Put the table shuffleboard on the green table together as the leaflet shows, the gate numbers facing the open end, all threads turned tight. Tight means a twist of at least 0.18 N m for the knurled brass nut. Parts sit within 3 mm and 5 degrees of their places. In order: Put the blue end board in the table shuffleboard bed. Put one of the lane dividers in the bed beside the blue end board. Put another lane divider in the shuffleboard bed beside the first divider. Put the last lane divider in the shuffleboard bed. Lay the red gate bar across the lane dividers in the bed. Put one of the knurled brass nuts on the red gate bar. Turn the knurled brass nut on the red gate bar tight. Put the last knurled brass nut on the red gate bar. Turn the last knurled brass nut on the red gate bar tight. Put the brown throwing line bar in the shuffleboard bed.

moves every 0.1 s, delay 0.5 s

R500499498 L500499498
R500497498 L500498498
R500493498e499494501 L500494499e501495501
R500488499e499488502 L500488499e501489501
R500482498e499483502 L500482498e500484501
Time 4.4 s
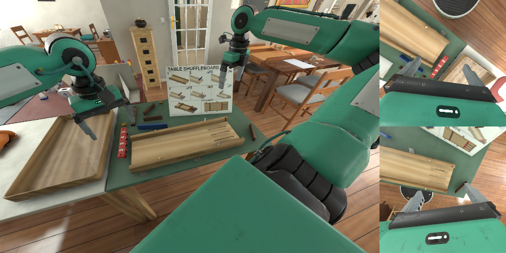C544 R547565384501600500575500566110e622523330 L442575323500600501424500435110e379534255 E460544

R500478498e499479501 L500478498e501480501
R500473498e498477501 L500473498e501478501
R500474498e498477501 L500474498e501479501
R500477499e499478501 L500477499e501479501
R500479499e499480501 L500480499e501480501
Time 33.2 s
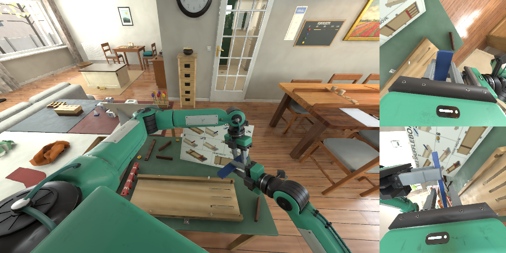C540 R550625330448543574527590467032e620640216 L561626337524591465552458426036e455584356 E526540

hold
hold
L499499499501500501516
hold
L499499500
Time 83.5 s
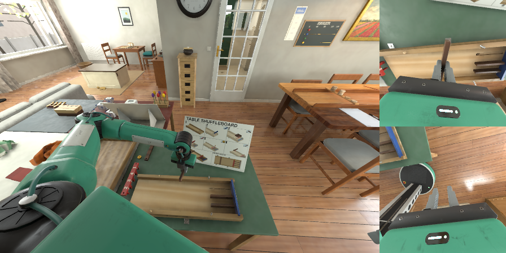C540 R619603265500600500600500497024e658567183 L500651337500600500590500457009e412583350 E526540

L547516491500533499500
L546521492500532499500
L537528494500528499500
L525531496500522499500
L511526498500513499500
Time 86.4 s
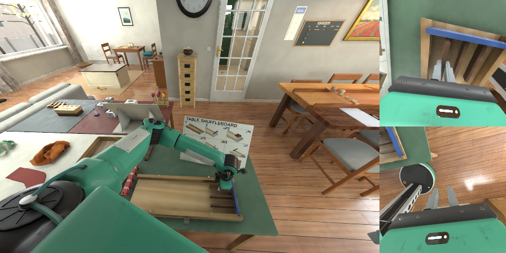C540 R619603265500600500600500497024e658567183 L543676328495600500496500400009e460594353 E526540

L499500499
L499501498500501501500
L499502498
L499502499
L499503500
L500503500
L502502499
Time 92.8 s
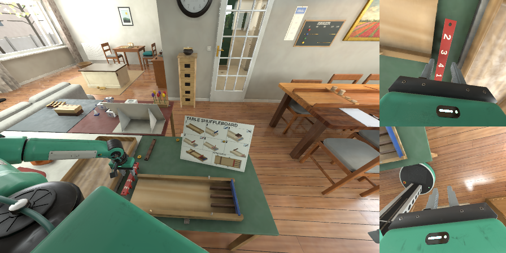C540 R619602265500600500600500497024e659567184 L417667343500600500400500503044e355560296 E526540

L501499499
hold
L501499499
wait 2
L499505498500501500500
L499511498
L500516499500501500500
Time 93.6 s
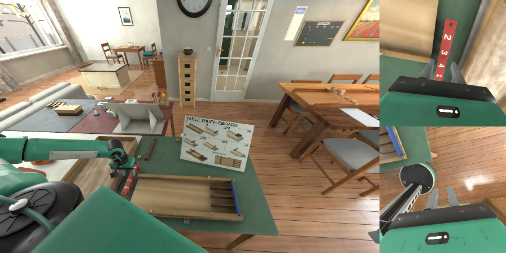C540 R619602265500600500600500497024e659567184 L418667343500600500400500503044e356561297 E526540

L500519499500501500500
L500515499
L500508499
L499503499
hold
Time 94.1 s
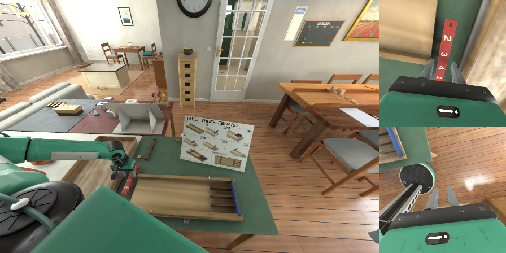C540 R619602265500600500600500497024e659567184 L418672343500600500400500504044e357561300 E526540

hold
L500499499500500500460
L500499499500500500460
L500499499500500500460
hold
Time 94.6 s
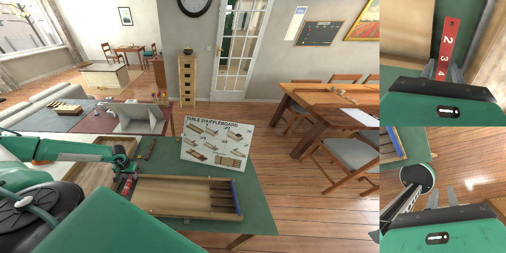C540 R619602265500600500600500497024e659567184 L417677343500600500400500504044e358562302 E526540

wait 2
L500493499
L501486499
L501479499501497500500
L505472499501493500500
L516468497500484500500
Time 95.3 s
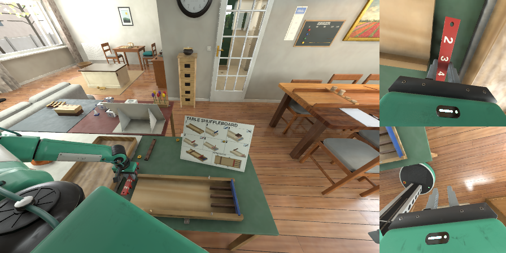C540 R619602265500600500600500497024e659567184 L418677343500600500400500504025e358562302 E526540

L529466495500476500500
L538470493500471500500
L542475492500468501500
L543480491500467500500
L542483491500468500500e517504533
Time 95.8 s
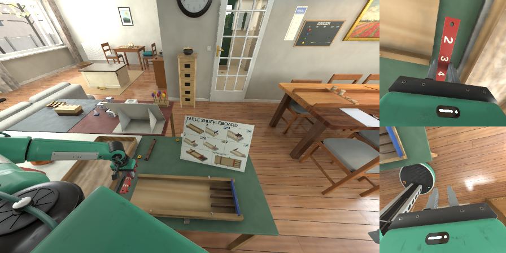C540 R619602265500600500600500497024e659567184 L419667343500600501400500496025e356560297 E526540

L541486491500468500500e521501536
Re500501501 L541488490500467500500e524501538
L540490490500467500500e527501538
L540490491500467500500
L539492490500467500500
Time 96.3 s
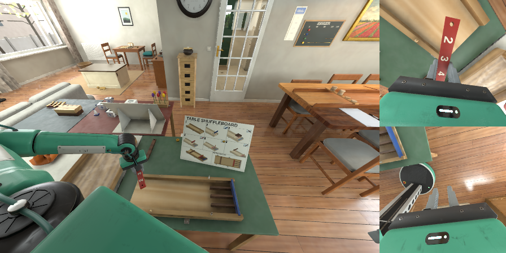C540 R619602265500600500600500497024e659567184 L440653339500600501418500443025e361563309 E526540

L539493489500467500500
L538494490501467500500
L539495490501467500500
L539496490500468500500
L539496490500468499500e543507526
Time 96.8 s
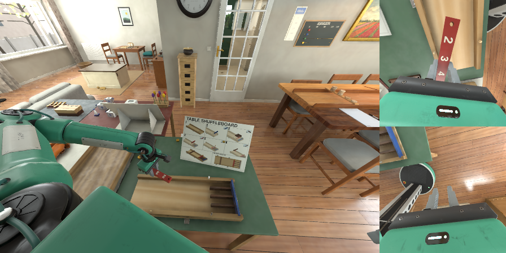C540 R619603265500600500600500497024e659568183 L462648334500600500466500406025e376564329 E526540

L539497490501467500500e545507525
L540499490501467500500e546508523
L541501490500468500500
L541502489500467500500
L543504488501467500500
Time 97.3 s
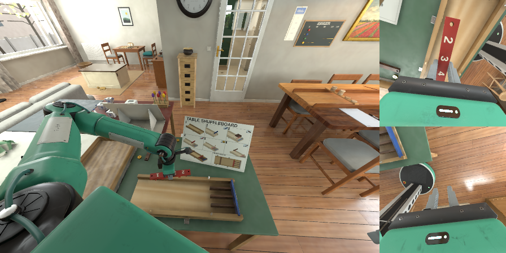C540 R619603265500600500600500497024e658567183 L484645329500600500527500404025e397568345 E526540

L543508489501468500500
L544513489501468499500
L542519489501468499500e547523501
L532527490501472500500e536524498
L519532494500479500500e522525494
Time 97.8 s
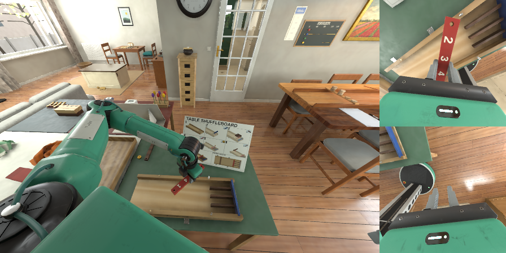C540 R619602265500600500600500497024e658567183 L506646324499600499578500437025e423575355 E526540

L507526497500488499500e509518495
L501517499
L499507500
L498502500
hold
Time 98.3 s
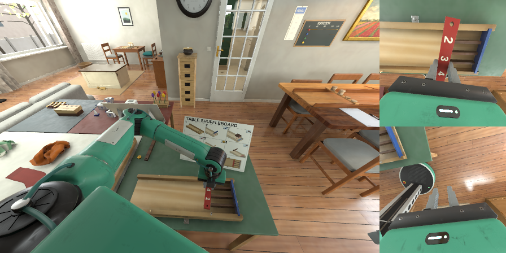C540 R619603265500600500600500497024e658567183 L528657318499600500599501488025e445588356 E526540

hold
hold
hold
hold
hold
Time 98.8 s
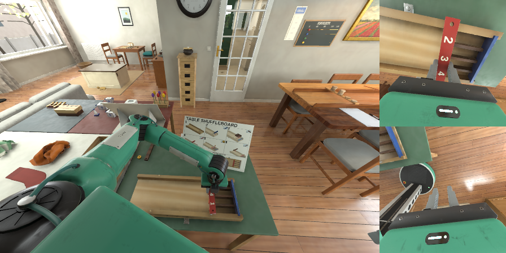C540 R619602265500600500600500497024e658567183 L529663318500600500600500495025e445591355 E526540

L498499500
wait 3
L498502499
L498505499
L498506499500499499500
L499505499
hold
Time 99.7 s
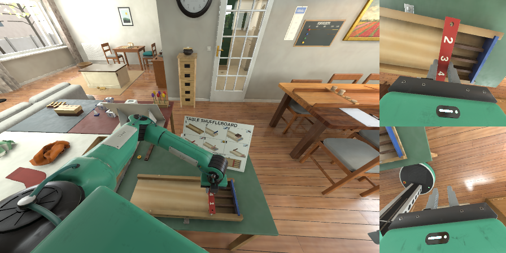C540 R619602265500600500600500497024e658567183 L529663318500600500600500495025e445591355 E526540

L499500500
hold
hold
hold
L499500499500500499500
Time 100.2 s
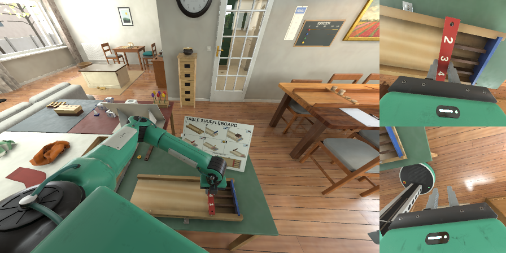C540 R619602265500600500600500497024e658567183 L529666318501600500600499496025e444592354 E526540

hold
L499501500
L499502501
L499502500
L498501499
L499501499500501500500
L500501499
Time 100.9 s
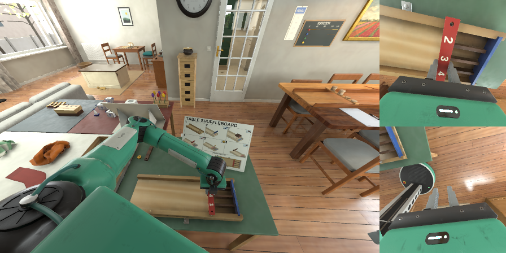C540 R619602265500600500600500497024e658567183 L529666318501600500600499496025e444593354 E526540

hold
L499500500
hold
L498500500
hold
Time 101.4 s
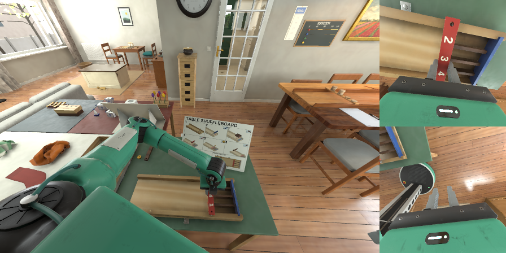C540 R619602265500600500600500497024e658567183 L529668318501600500600499495025e444593354 E526540

L498501499
L499502499
L499503500
hold
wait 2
L499502500
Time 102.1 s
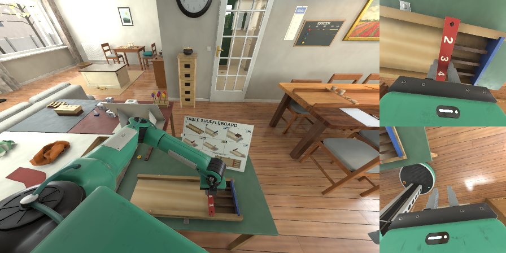C540 R619602265500600500600500497024e658567183 L529668318501600500600499495025e444594354 E526540

L499506499
L499509499
L499510500
L499508500
L499505500
L499503500
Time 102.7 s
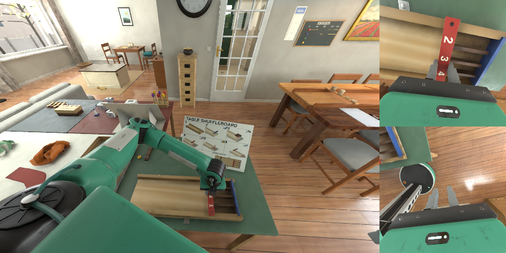C540 R619602265500600500600500497024e658567183 L529670318501600500600499495025e444595354 E526540

hold
hold
L499503499499500499515
hold
hold
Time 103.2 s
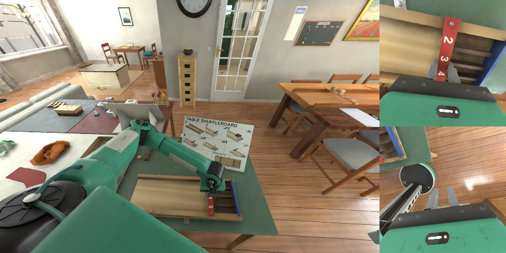C540 R619602265500600500600500497024e658567184 L529674319501600501600499495025e445596353 E526540

L499500500500500500500
hold
hold
hold
hold
Le498504498
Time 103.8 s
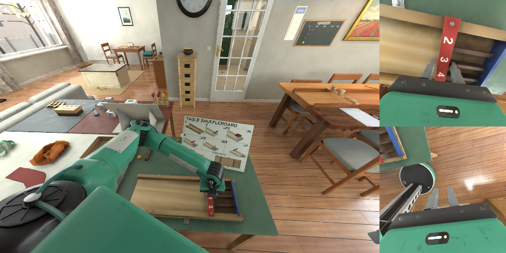C540 R619602265500600500600500497024e658567183 L529675318501600500600499495040e444597353 E526540

Le494515493
Le491524489
Le490526487
L499499499e491526486
Le494519489
L499500499
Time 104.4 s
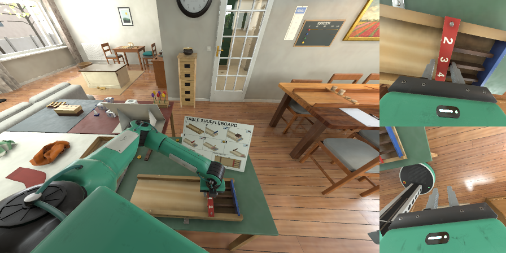C540 R619603265500600500600500497024e658567183 L529675318501600500600499495040e443600351 E526540

hold
hold
hold
L499493499
L498485500500500500508
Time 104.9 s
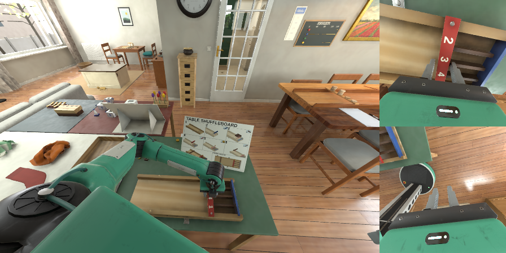C540 R619603265500600500600500497024e658567183 L529675318501600500600499495040e440610346 E526540

L495477502
L490473505
L478473513
L464475520
L455480525
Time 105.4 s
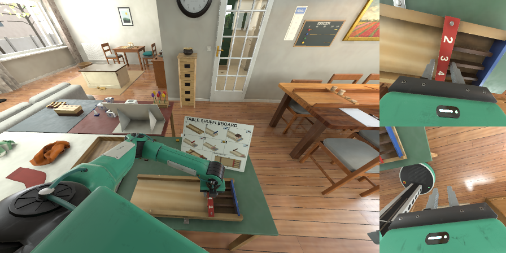C540 R619603265500600500600500497024e658567183 L529672318501600500600499496044e440609346 E526540

L452485527
L451489527
L452491526e450475489
L452493527
L451494527
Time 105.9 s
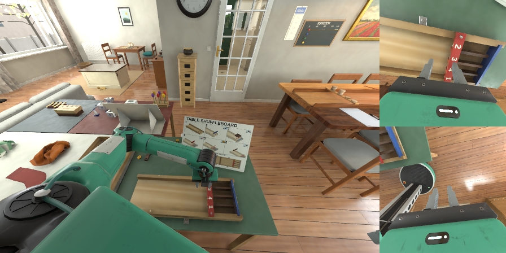C540 R619603265500600500600500497024e658567183 L515659327501600500600499496048e423600348 E526540

L450496527
L450496527
L451498527
L451499527
L452500526
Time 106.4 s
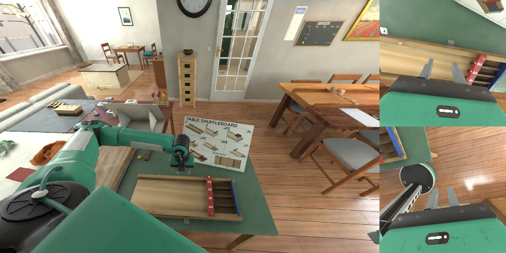C540 R619603265500600500600500497024e658567183 L489654342501600500600499495048e396587340 E526540

L451501526
L450503526
L451504526
L452505525
L451506525
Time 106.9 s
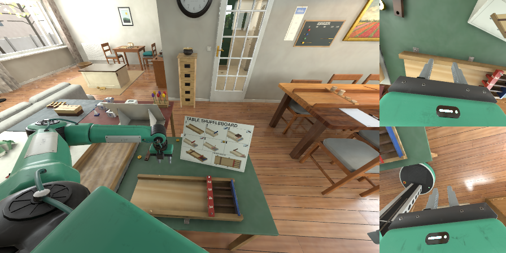C540 R619603265500600500600500497024e659567183 L462654357501600500600499495048e376577327 E526540

L451509525500500501500
L452512525
L458516521
L465519517
L480518509
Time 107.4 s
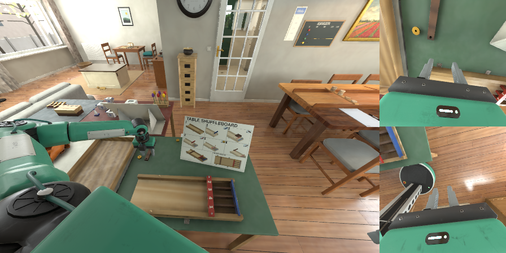C540 R619602265500600500600500497024e659568183 L436656371501600500600499495048e367569316 E526540

L493514503
L500508499
hold
hold
L500499499
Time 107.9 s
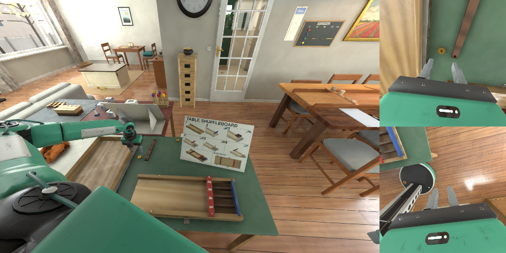C540 R619602265500600500600500497024e659568183 L416666382500600500600500495048e365569314 E526540

hold
hold
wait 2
L502499499
hold
hold
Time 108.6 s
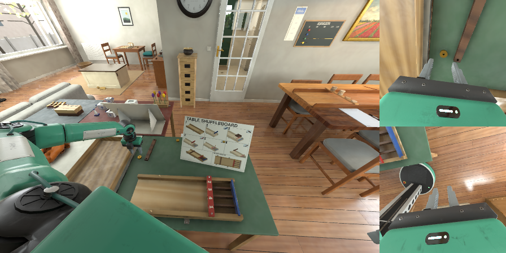C540 R619602265500600500600500497024e659568183 L415668382500600500600500495048e366570315 E526540

hold
L501504501e504500506
L501510503
L501517503
L500524500
L500525499
L500523499
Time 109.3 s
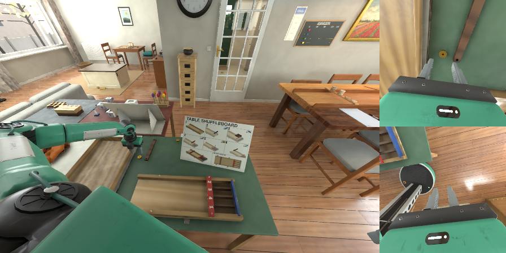C540 R619602265500600500600500497024e659568183 L416668382500600500600500495048e366570316 E526540

L500517499
L500509499
L500503499
L500500499
hold
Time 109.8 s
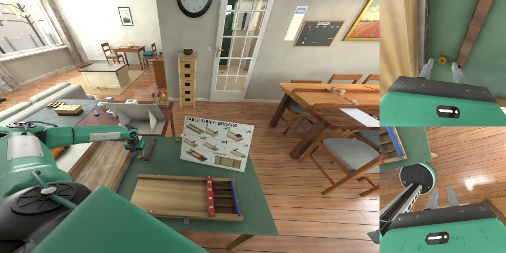C540 R619602265500600500600500497024e659568183 L417680383500600500600500495048e370575320 E526540

L500499499500500500460
L500499499500500500460
L500499499500500500462
hold
hold
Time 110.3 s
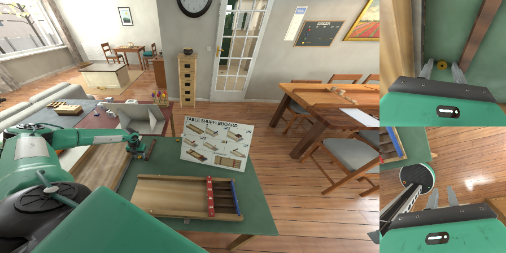C540 R619602265500600500600500497024e659567183 L416684383500600500600500495048e371576320 E526540

hold
L500493499
L500486499
L502479498
L506475494
L517473486
L529474477
